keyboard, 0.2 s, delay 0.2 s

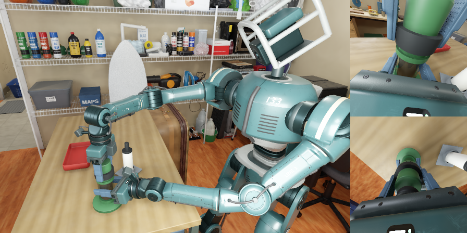R -230 487 592, -1 100 0, 14 0 99, 64. L -245 556 596, -94 20 27, 28 0 96, 55. Base. Camera 628, 1 42 91, 100 -2 0

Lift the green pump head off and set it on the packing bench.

R> d1 q24 x10 L> x10
